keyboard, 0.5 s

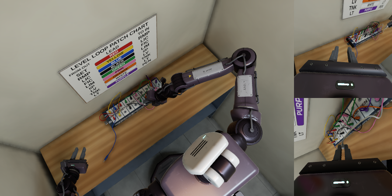R -65 1127 432, -60 80 4, 80 60 -3, 9. L -395 1077 159, 0 52 85, 100 -2 1, 29. Base. Camera 1319, -5 93 38, 100 5 0

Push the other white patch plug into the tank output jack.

R> d52 r3 w83 i33 q18 l7 x9
